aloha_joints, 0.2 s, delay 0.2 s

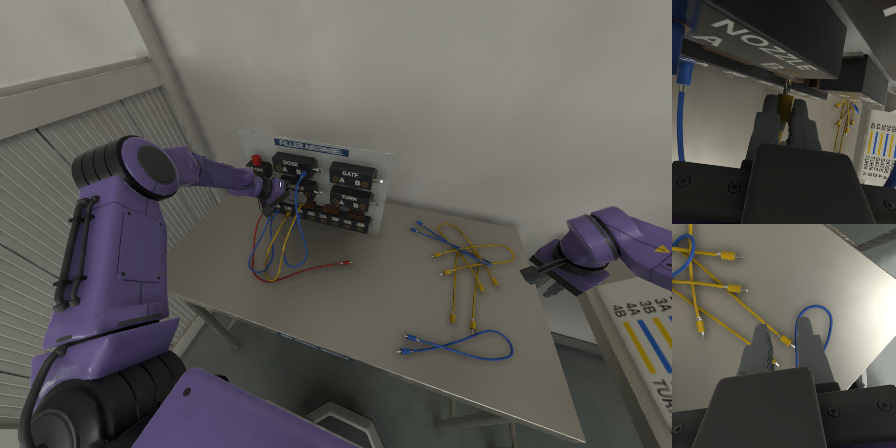R joints 135 53 39 105 71 85 -117, 534 -333 222, 19 -20 -96, -71 -70 0, 25. L joints 125 32 -2 74 67 -53 -39, 660 354 181, 55 -58 -60, 3 -70 71, 13. Torso joints 826. Base. Head 20 46. Camera 126 28 693, 65 24 -72, 34 -94 0
[2.185, 0.565, -0.033, 1.295, 1.174, -0.933, -0.679, 0.14, 2.360, 0.925, 0.687, 1.836, 1.240, 1.488, -2.048, 0.27, 0.826, 0.000, 0.000, 0.000, 0.349, 0.801]

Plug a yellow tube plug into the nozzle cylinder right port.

[2.161, 0.561, -0.016, 1.262, 1.180, -0.924, -0.683, 0.00, 2.359, 0.924, 0.688, 1.835, 1.240, 1.487, -2.048, 0.27, 0.826, 0.000, 0.000, 0.000, 0.346, 0.802]
